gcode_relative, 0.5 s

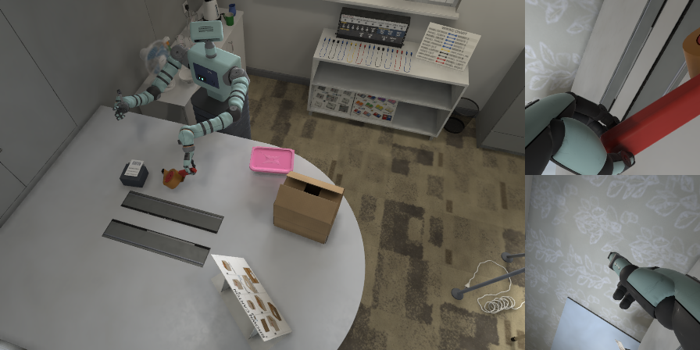R 633 -63 1460, -11 90 42, 99 9 5, 0, tips 54 80 67, 20 67 88, 4 71 94. L 650 345 1242, -9 32 -94, -96 -28 0, 16, tips 15 -26 104, 21 -54 105, 4 -55 106. Base. Camera 1361 1262 2758, -48 -32 -82, -53 85 -2

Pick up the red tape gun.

T1 G91 G1 X0.1 Y-0.7 Z-0.1
T2 G91 G1 X-6.3 Y-32.6 Z65.8 A18.7 B4.7 C-5.4 S0.9
